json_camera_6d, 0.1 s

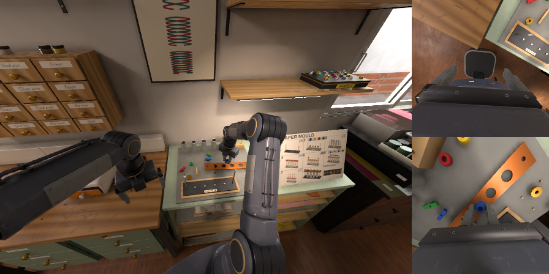R 132 146 869, 0 77 63, 78 40 -48, 26. L -213 194 493, 0 78 63, 88 -30 37, 110. Base. Camera 738, 0 -77 -63
{"right": {"position": [0.132, 0.146, 0.869], "rotation": [0.624, -0.496, 0.604, 0.781, 0.395, -0.483], "gripper": 0.026}, "left": {"position": [-0.213, 0.194, 0.493], "rotation": [-0.482, -0.553, 0.680, 0.876, -0.303, 0.374], "gripper": 0.110}, "base": [0.000, 0.000, 0.000]}

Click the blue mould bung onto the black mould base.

{"right": {"position": [0.086, 0.165, 0.835], "rotation": [0.760, -0.409, 0.505, 0.650, 0.485, -0.585], "gripper": 0.015}, "left": {"position": [-0.213, 0.194, 0.493], "rotation": [-0.482, -0.554, 0.679, 0.876, -0.305, 0.373], "gripper": 0.110}, "base": [0.000, 0.000, 0.000]}
